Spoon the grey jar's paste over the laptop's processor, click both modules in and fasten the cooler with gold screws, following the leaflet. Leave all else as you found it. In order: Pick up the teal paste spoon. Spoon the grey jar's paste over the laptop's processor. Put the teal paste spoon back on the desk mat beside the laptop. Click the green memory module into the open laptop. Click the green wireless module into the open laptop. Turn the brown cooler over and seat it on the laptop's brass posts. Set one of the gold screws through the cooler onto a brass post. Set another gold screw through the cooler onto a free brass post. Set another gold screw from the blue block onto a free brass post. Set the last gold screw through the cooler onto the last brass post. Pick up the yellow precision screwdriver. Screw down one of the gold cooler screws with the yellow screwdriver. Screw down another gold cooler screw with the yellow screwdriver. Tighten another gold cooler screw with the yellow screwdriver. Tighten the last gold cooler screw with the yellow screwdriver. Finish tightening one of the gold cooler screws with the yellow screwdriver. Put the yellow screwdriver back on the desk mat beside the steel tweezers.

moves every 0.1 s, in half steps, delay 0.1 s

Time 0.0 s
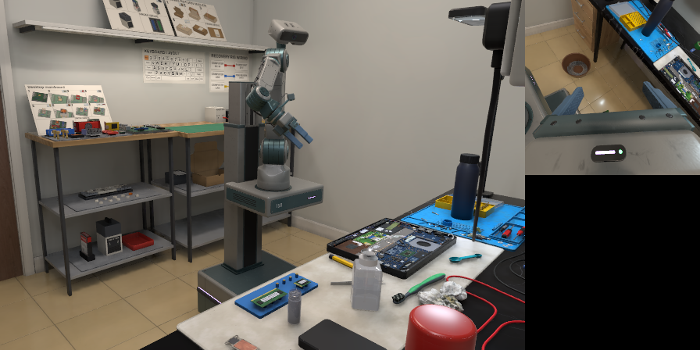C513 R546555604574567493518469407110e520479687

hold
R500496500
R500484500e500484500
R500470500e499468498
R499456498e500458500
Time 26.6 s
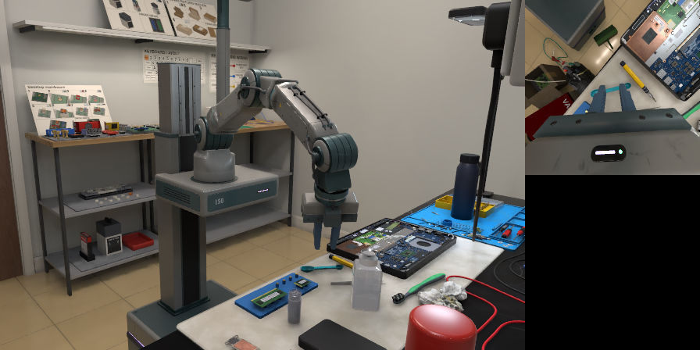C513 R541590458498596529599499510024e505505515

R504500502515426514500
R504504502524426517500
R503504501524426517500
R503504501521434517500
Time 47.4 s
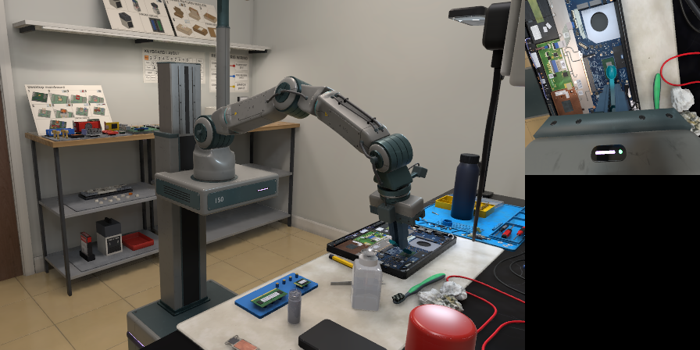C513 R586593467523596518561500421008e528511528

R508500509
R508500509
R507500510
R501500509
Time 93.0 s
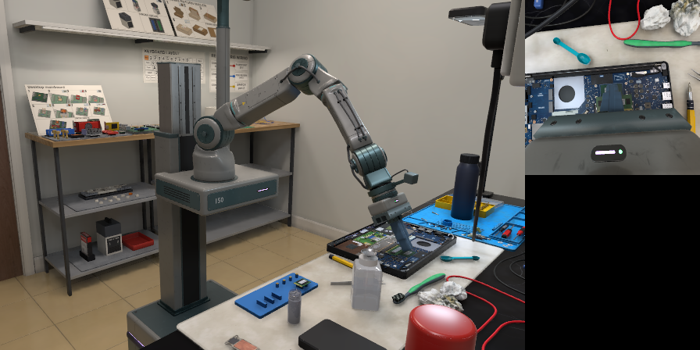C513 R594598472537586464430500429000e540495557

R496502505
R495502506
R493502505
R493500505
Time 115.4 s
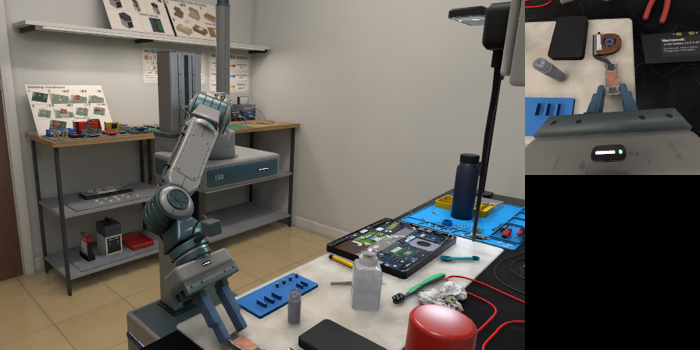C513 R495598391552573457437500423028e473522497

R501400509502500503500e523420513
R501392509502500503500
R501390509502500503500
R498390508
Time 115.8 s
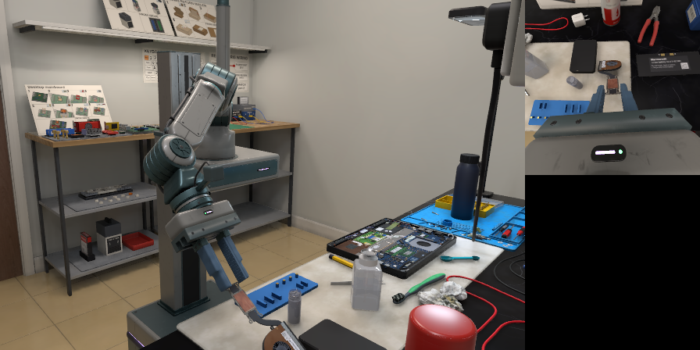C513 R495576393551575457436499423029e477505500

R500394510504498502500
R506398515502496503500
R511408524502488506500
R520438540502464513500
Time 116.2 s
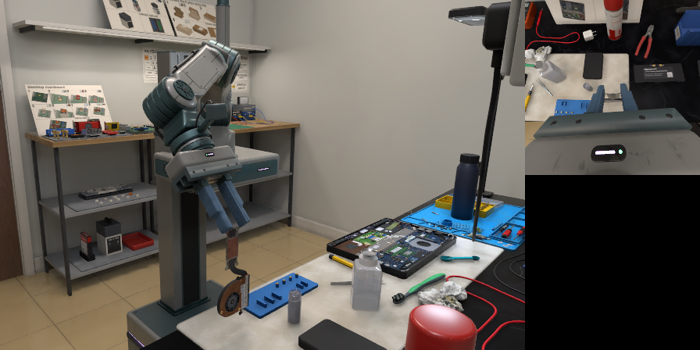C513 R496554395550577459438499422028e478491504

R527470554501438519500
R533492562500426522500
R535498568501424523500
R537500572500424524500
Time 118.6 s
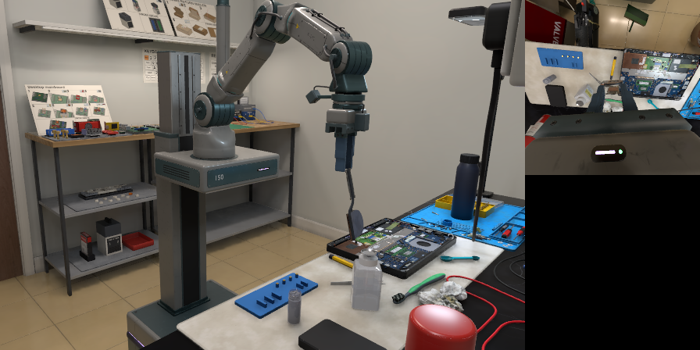C513 R550548465499600500556500583028e514461540

R576504540500422500500
R575504538500422500500
R575504536499424498500
R580506535501430494500
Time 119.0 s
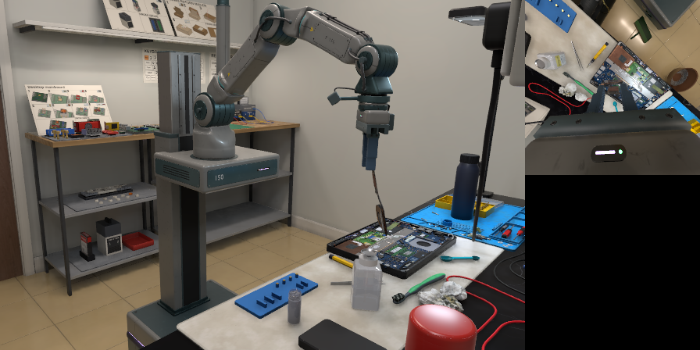C513 R567548474499600500495500600028e517462541

R587510538505438489500
R595512536509448482500
R604514535515456475500
R608516533517460471500
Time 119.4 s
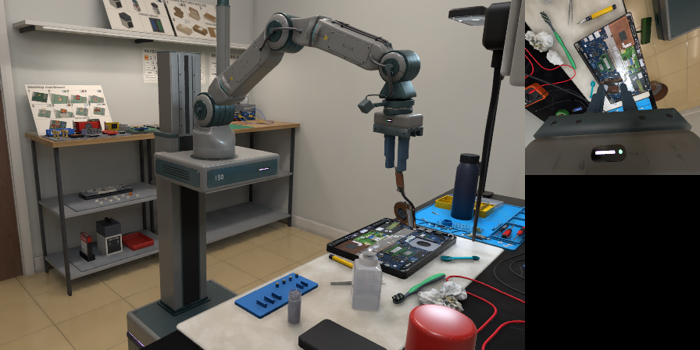C513 R587551482508599506453498588028e521468539

R608516533517462471500
R591514527515468475500
R570510520512474482500
R537506511506486488500
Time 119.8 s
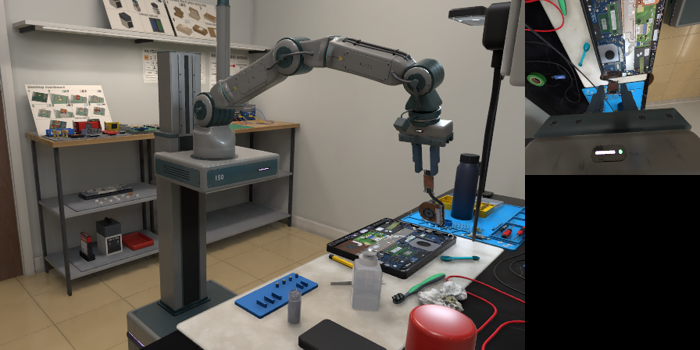C513 R607554488522595522432499573028e527483532

hold
hold
hold
R515518514501500502500
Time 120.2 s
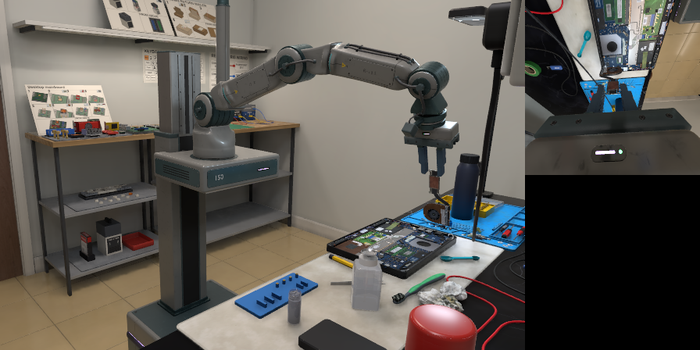C513 R610554489524594524429500570028e529488531

R524532527
R518540522
R502534506
R488524489
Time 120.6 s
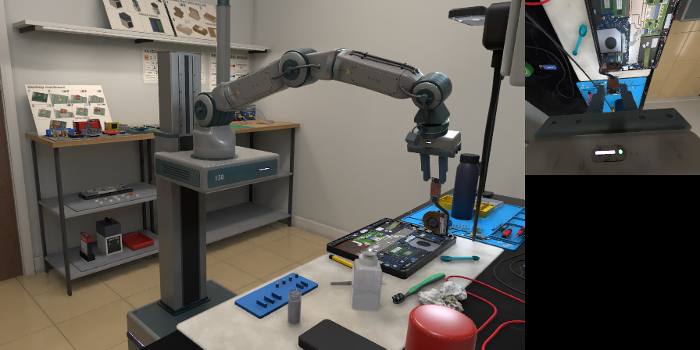C513 R614561493523594525429499570028e531491532

R480514478
R471512472498500504500
R466516465493500507500
R462520463486500512500
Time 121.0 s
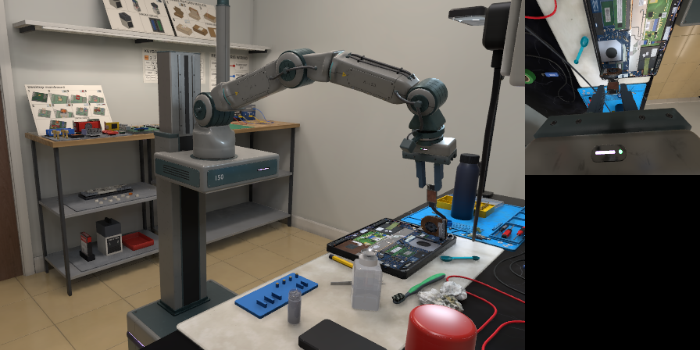C513 R609564488522595524429499570028e530491530

R462522463482500517500
R461526461479500522500
R461532461475500524500
R461538461475502524500
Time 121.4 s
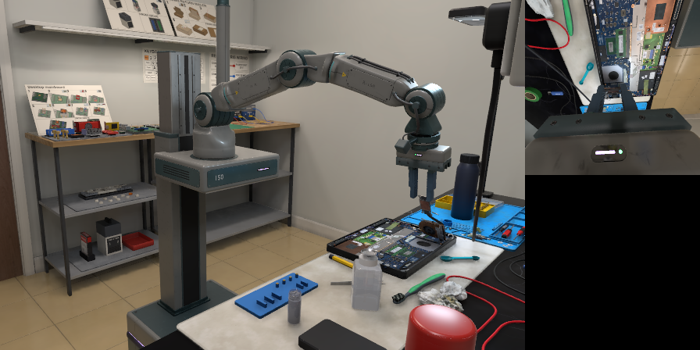C513 R600569480510599511429499570028e530492530

R465542463475502524500
R468546468475500524500
R472548473475500524500e533526526
R476550475475500524500e535536527
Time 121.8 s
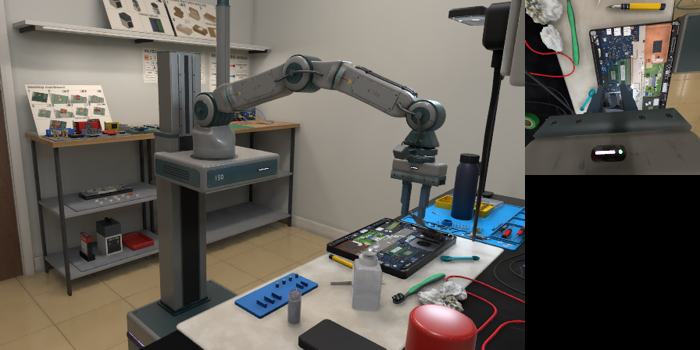C513 R593578472492599493429499570028e534495533

R479550480475500524500e532540522
R484548484479498522500e526542516
R488540489482498517500e525538515
R493534493485500513500
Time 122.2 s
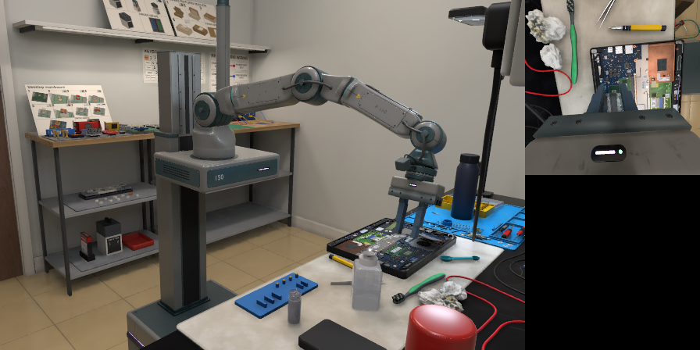C513 R589587469478595479429499570028e541503538

R494530495488500511500
R496526498491500508500
R496522498493500507500
R498520497495500506500
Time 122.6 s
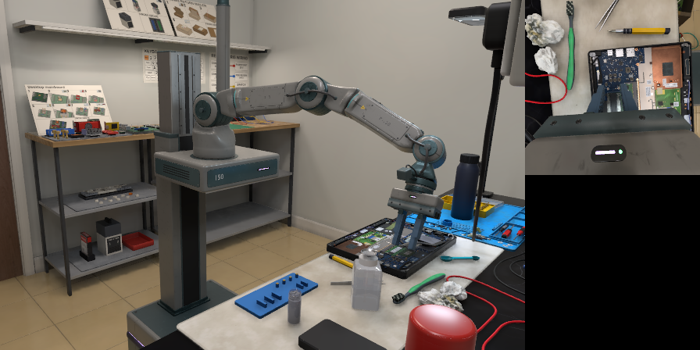C513 R588594467469590470429499570028e544510540

R499520498495500506500
R499514498
hold
hold
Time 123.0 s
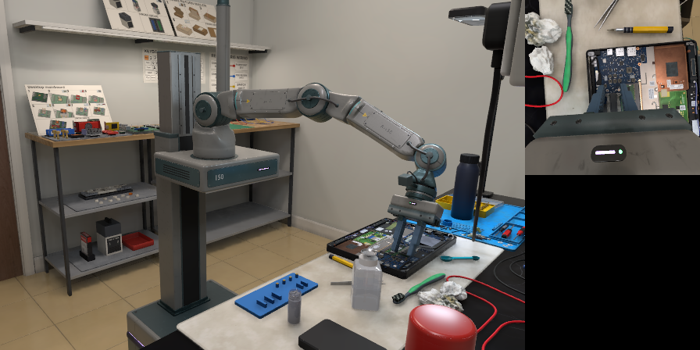C513 R588598467466588467429499570028e546515541

R496498498
R494500495
R493500493500498500500
R493500493
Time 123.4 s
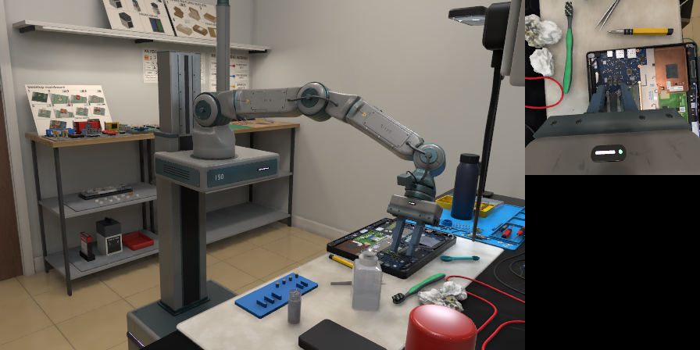C513 R587598466466588467429499570028e545514541

hold
hold
hold
R499502503
R499504503
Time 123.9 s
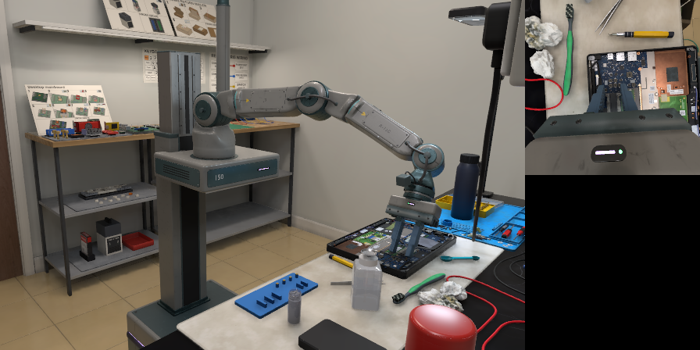C513 R586597466467588467428499570028e545513540

hold
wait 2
R500498500
R500496500
hold
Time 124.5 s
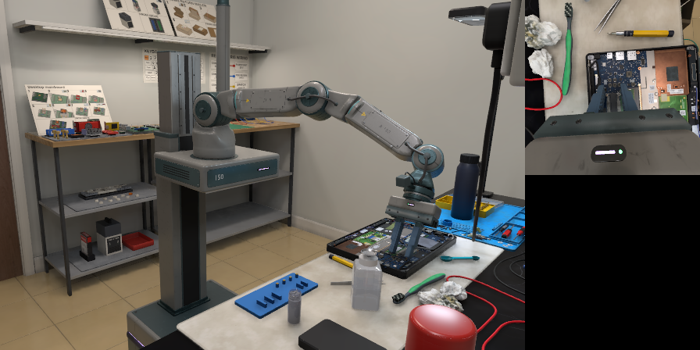C513 R586598466467588467428499570028e545513541

hold
hold
R500502500
hold
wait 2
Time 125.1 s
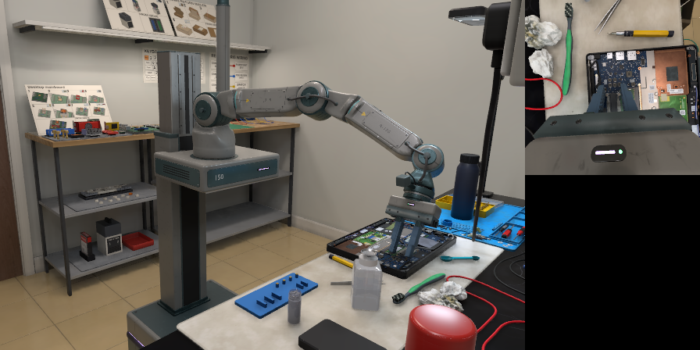C513 R586598466467588467428499570028e545513541

hold
R499498498
hold
hold
R500498500
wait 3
R500502500
R500504500
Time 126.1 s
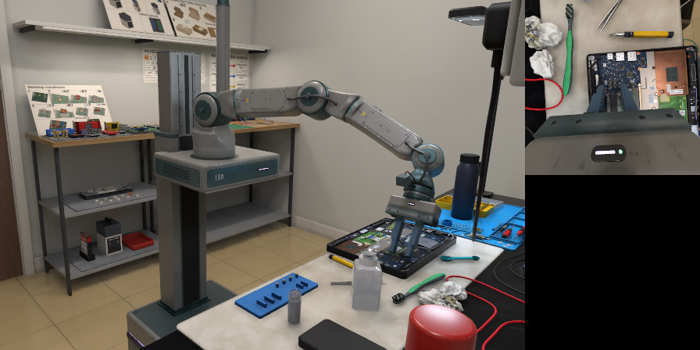C513 R586597466467588467428499570028e545513541

hold
hold
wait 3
R500502500
hold
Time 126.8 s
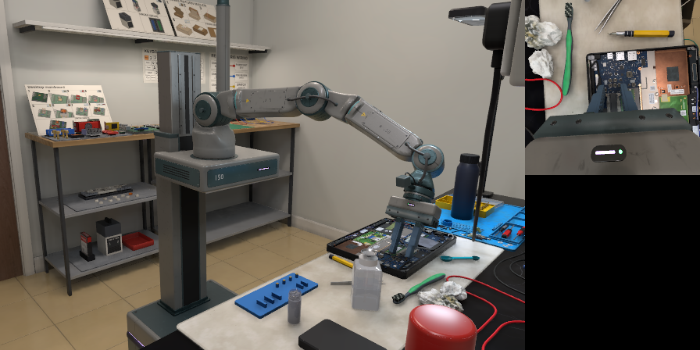C513 R586598466467588467428499570028e545514541

R500500500
hold
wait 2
R500500500500500500510
R500500500500500500507
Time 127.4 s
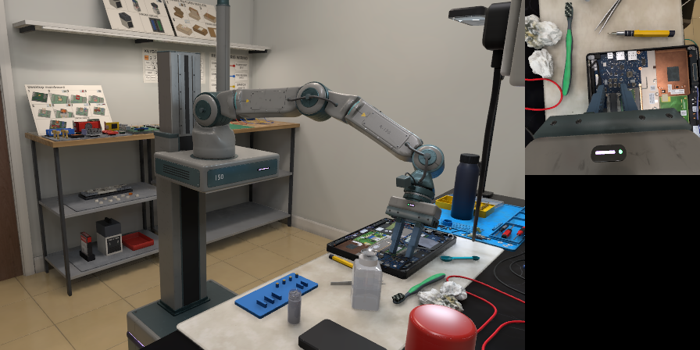C513 R586598466467588467428499570028e545514540

hold
hold
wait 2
R505480507
R511460512
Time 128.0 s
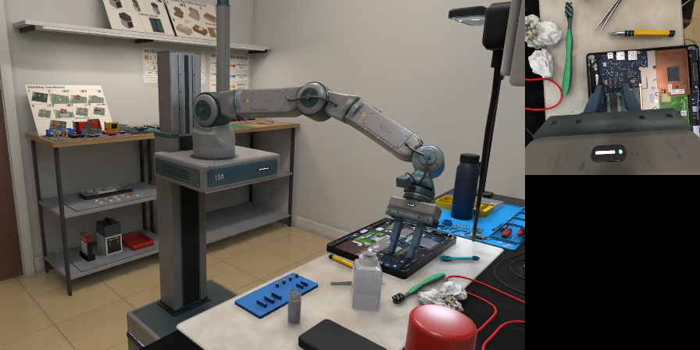C513 R586598466467588467428499570035e545514540

R518448519
R519452521
R513470515
R506488505
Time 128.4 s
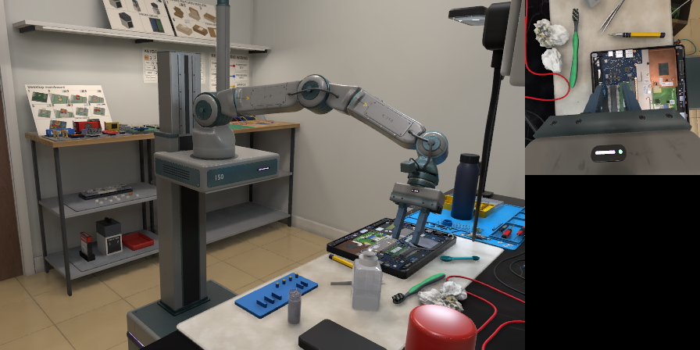C513 R589589469467588467428499569035e546508543

R500500500
hold
hold
R492518491
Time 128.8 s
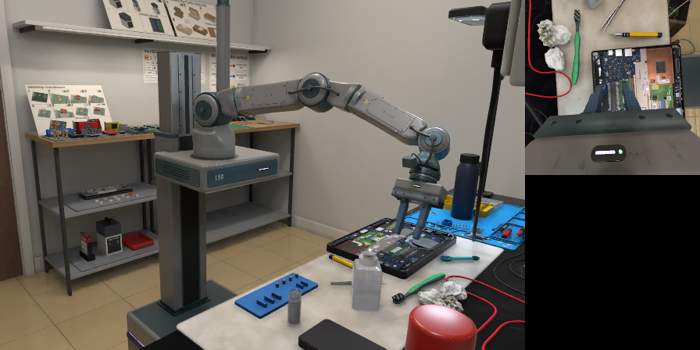C513 R590588470467588467428499570035e546508544

R484536484499500498500
R482542481
R485532486
R492524491
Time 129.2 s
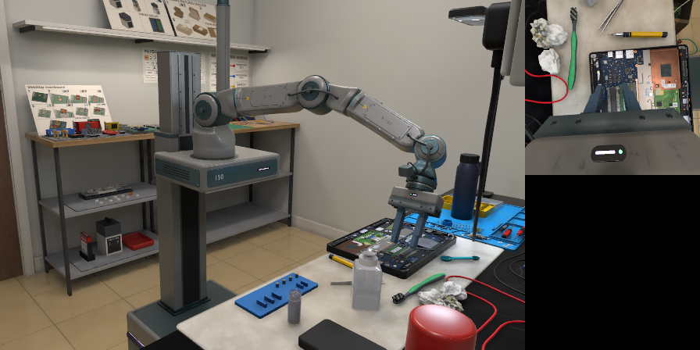C513 R588593467467588466428500570035e545510542

R496516498
R500508500
hold
hold
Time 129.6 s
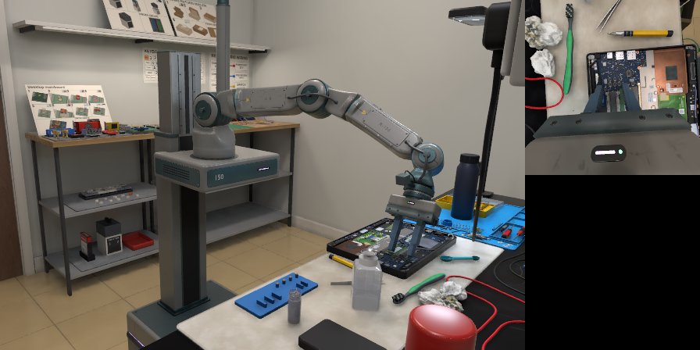C513 R586597466467588466428500570035e545512541

hold
R500500500
R502502499
hold
R500502500
hold
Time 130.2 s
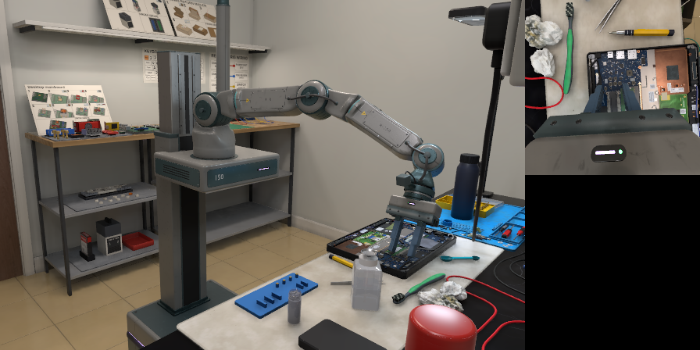C513 R587598466467588466428500570035e545513541

hold
R500498500
R500496500
hold
hold
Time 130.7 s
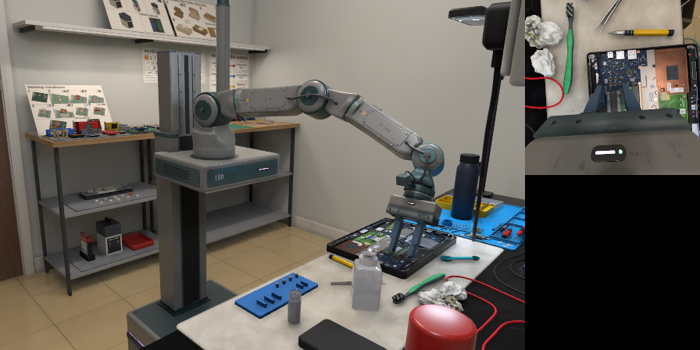C513 R587597466467588466428500570035e545513541

hold
R498502501
hold
R501502502
hold
R500500500
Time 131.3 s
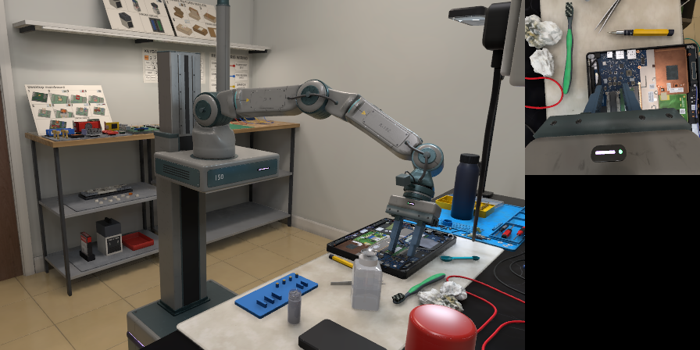C513 R587598466467588466428500570035e545513541

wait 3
R500502500
R500504500
Re501504502
hold
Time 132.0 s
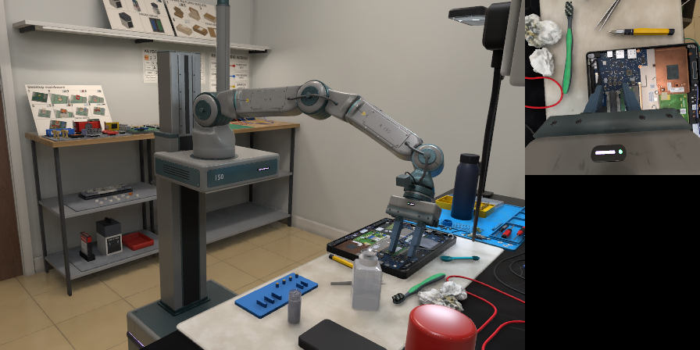C513 R587598466467588466428500570035e545513541

hold
hold
R500500500500500500497
hold
hold
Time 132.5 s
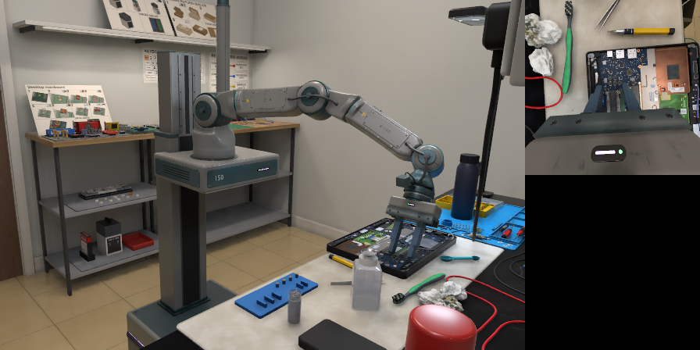C513 R587598466467588466428500570034e545513541

R500500500500500500497
hold
R498500501500500500497
hold
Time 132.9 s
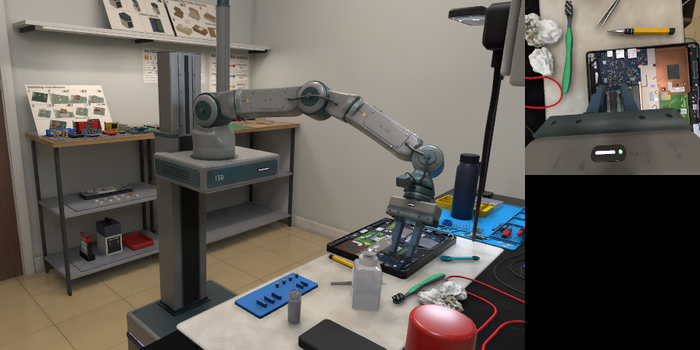C513 R587598466467588466428500570029e545513541

R500500500
hold
hold
R499500498500500500507
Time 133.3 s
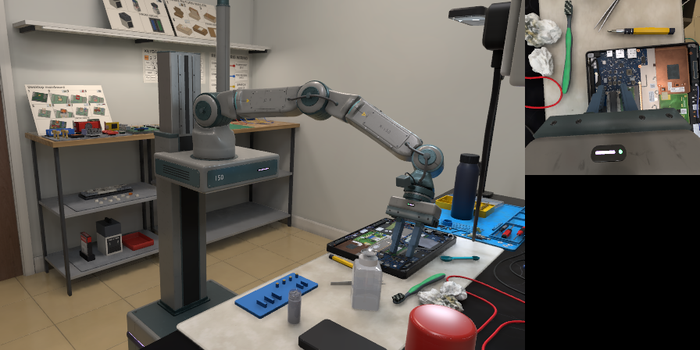C513 R587598466467588466428500570029e545513541

hold
hold
hold
R505480507
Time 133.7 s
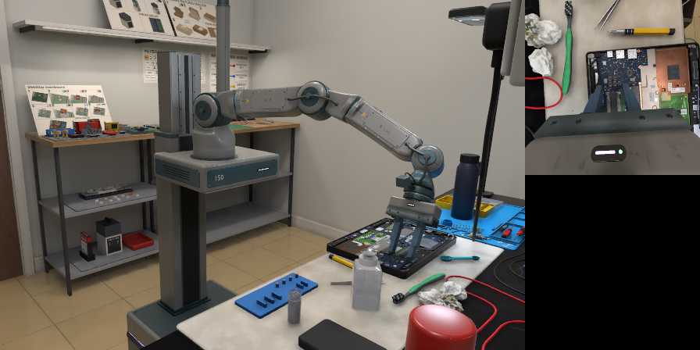C513 R587598466467588466428500570035e545513541

R511460512
R518448519
R520452522
R515468514
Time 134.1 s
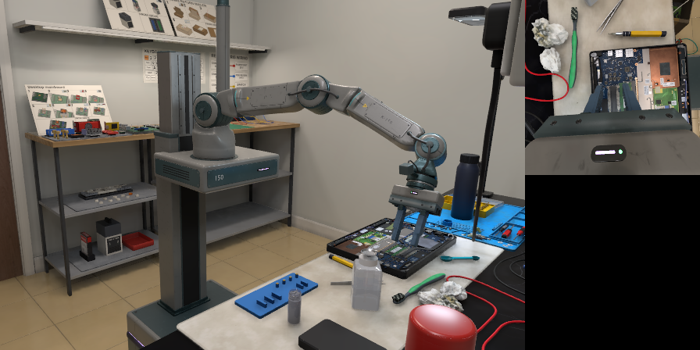C513 R589590469467588466428500570036e546509543

R505488507
hold
hold
R478488489500496500500
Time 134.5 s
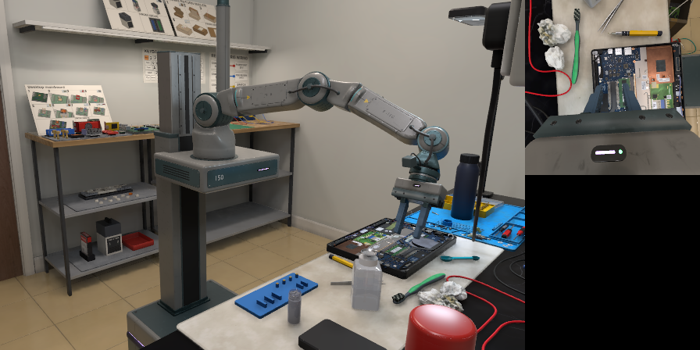C513 R590588470467588466428500570036e546507544

R451478478502492499500
R424480467502488499500
R408494461502484499477
R400502457502482499500
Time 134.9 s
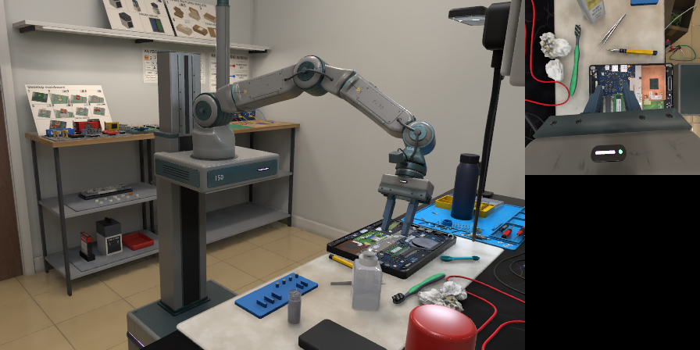C513 R579585465470589465423500564036e543496544

R399500455502482499500
R399500453502484499500
R401504451502486499500
R401508451503492498500
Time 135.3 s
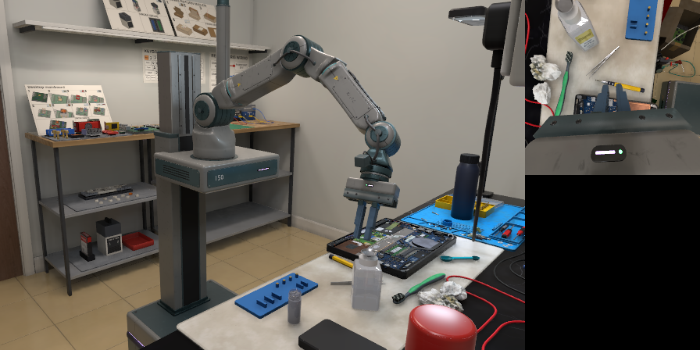C513 R558585456476590463416500554013e533483539

R401510451504502495500
R400512450504510495500
R402516449507516495500e454510454
R404518449507520495500
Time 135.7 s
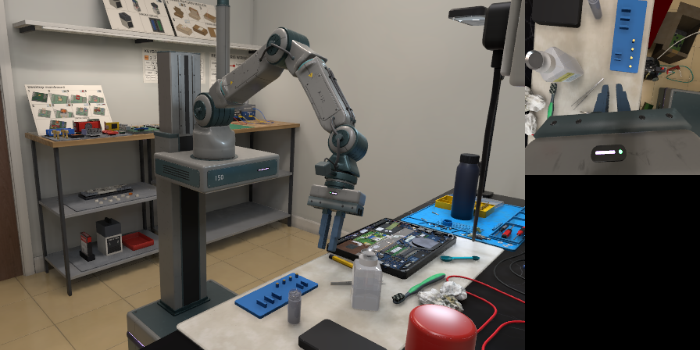C513 R537588445478591466417501556013e522479530

R406520448507520495500
R409520449507518495500
R419520453505516497500
R445528470503512498500
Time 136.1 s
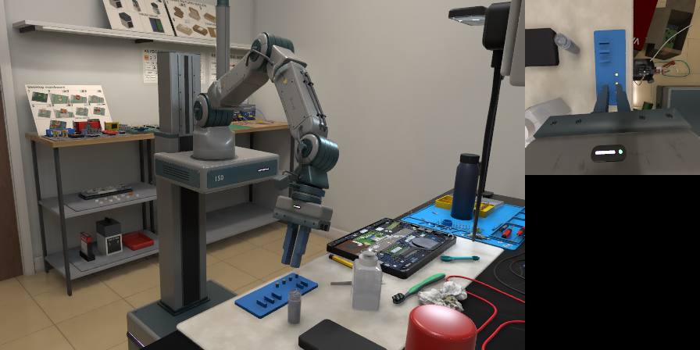C513 R517592435476594474426500567013e512484519

R474532487
R492522496
hold
R500500500
